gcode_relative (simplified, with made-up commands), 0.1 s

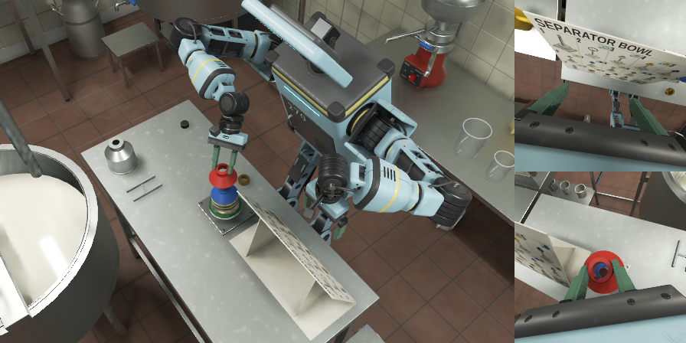R 455 -3 247, 48 31 -82, 55 -84 0, 42. L 380 360 333, 0 0 -100, 0 -100 0, 110. Base. Camera 933 771 1411, -38 -47 -79, -79 61 1

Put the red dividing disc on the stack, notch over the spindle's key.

T1 G91 G1 X-0.6 Y-0.2 Z-8.9 A0.0 B0.0 C0.0 S30.4
